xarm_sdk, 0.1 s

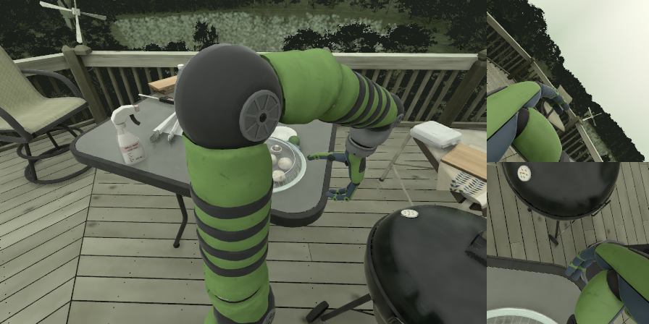R -37 -612 1072, 65 -28 -71, -65 28 -70, 105, tips 15 -18 143, 23 102 144, 6 101 144. L 491 82 1318, 24 -97 -2, -96 -24 -12, 118, tips 15 27 141, 23 -110 144, 6 -110 144. Camera 1 -80 1516, 28 -72 -63, -93 -36 0
right.set_servo_cartesian([-37.4, -612.4, 1072.1, -135.2, -0.1, -113.3])
right.set_gripper_position(754)
right.move_thumb(14.9, -17.8, 143.1)
right.move_index(23.2, 102.4, 143.6)
right.move_middle(6.2, 101.5, 143.7)
left.set_servo_cartesian([491.3, 82.4, 1318.1, -98.5, -83.0, -157.5])
left.set_gripper_position(850)
left.move_thumb(15.1, 27.5, 140.9)
left.move_index(23.2, -110.2, 143.8)
left.move_middle(6.1, -110.3, 143.7)

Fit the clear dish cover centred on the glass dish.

right.set_servo_cartesian([-55.0, -604.5, 1097.2, -133.8, -0.1, -112.8])
right.set_gripper_position(746)
right.move_thumb(14.9, -18.0, 143.1)
right.move_index(23.4, 100.3, 144.1)
right.move_middle(6.2, 100.1, 143.5)
left.set_servo_cartesian([491.3, 82.3, 1318.0, -98.6, -83.0, -157.3])
